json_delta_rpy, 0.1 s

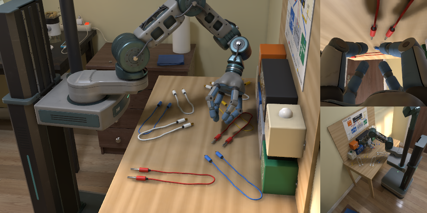R 540 14 859, -17 -69 -71, 58 -65 50, 38, tips 0 -28 157, 28 0 157, 0 29 157, -28 0 158. Base. Camera 676 -1212 1551, -24 85 -47, 97 25 -5

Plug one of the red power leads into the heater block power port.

{"arm": {"position": {"x": 0.1, "y": 0.0, "z": -1.2}, "grip": 0.24}}
